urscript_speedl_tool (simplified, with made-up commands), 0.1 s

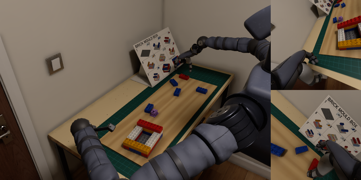R 281 746 1370, 0 100 -1, -87 0 50, 80, tips 15 -1 124, 23 94 125, 6 94 125, -10 40 66, -21 39 59. L -205 746 716, 0 100 0, 12 0 -99, 42, tips 15 -18 124, 23 -75 125, 7 -75 125, -10 -40 66, -21 -39 60. Camera 852, -2 55 84, 100 4 0

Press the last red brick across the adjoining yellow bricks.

right: speedl(in_tool([-0.125, 0.027, 0.122, -0.02, -0.01, 0.36]), a=5)
right: rq_move(44)
right: set_thumb([0.000, 0.000, 0.000])
right: set_index([0.000, 0.000, 0.000])
right: set_middle([0.000, 0.000, 0.000])
right: set_ring([0.000, 0.000, 0.000])
right: set_little([0.000, 0.000, 0.000])
left: speedl(in_tool([0.000, 0.000, 0.000, 0.00, 0.00, 0.00]), a=5)
left: rq_move(144)
left: set_thumb([0.000, 0.000, 0.000])
left: set_index([0.000, 0.000, 0.000])
left: set_middle([0.000, 0.000, 0.000])
left: set_ring([0.000, 0.000, 0.000])
left: set_little([0.000, 0.000, 0.000])
